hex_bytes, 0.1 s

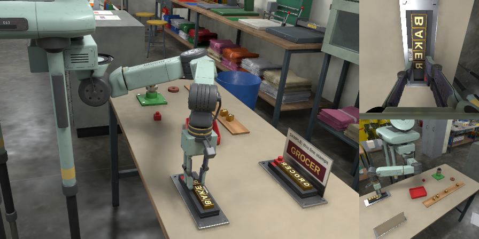R 74 559 806, 0 100 0, -95 0 -33, 28. Base. Camera 612, 2 42 90, 100 -5 0

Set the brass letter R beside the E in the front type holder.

8017F7809800800800D7F800800800
